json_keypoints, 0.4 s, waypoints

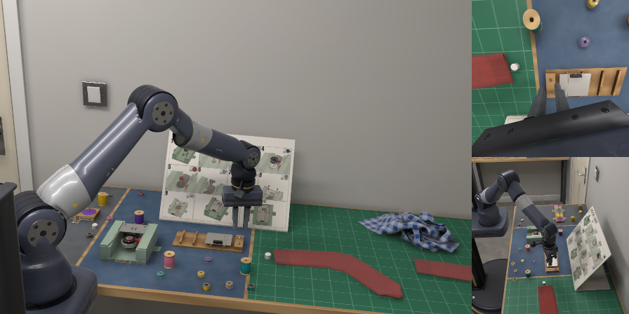R 452 -432 79, 0 0 -100, -25 97 0, 19. Base. Camera -907 -490 814, 93 6 -36, 8 -99 6
{"arm": {"points": [451.6, -432.1, 198.7, 456.6, -451.5, 78.7, 446.7, -413.5, 78.6]}, "base": [0.0, 0.0, 0.000]}

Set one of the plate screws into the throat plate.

{"arm": {"points": [451.3, -429.4, 151.8, 455.7, -449.6, 32.0, 445.9, -411.7, 31.6]}, "base": [0.1, 0.0, 0.000]}
